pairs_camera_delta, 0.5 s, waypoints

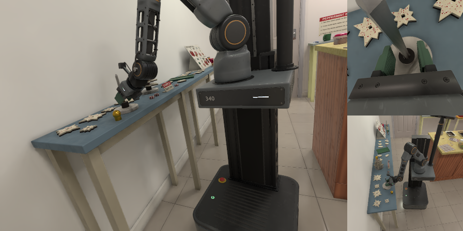R -219 -77 752, -61 48 64, 52 -37 77, 44. Base. Camera 1042, -20 -93 -32

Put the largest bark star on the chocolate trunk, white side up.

position x=+45 y=-185 z=-69 | base forward=+0 left=+0 turn_left=+0.0
